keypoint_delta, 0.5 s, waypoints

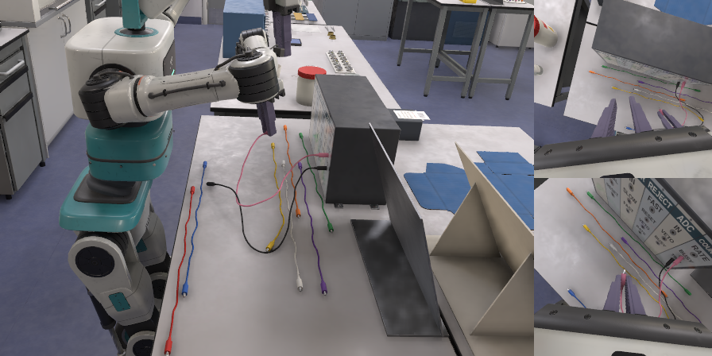R 37 564 1296, 20 96 17, 65 0 -76, 11. L 69 391 1478, 13 99 6, 45 0 -89, 30. Base. Camera 1593, 3 48 87, 100 -5 0

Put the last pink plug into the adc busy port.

R601530526535500465501500471 L500500499501501500501501500 B500500500
